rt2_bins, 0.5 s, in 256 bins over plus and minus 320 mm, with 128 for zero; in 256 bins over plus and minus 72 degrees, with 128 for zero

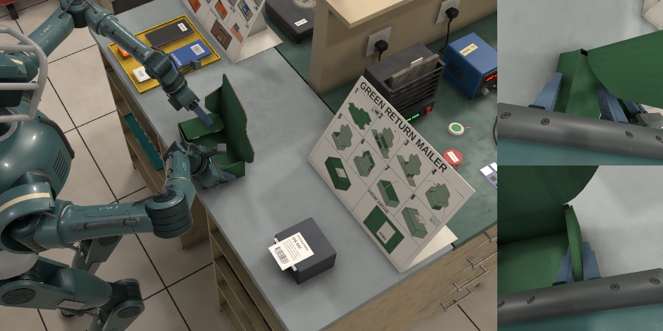R 539 -107 883, 63 1 -77, 1 -100 1, 9. L 538 78 926, 43 -43 -79, 2 -88 48, 54. Base. Camera 247 -1022 2278, 21 54 -82, 93 -38 -1

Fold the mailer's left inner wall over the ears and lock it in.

0 128 128 128 128 128 128 245 128 127 120 164 111 130 179 128 128 128
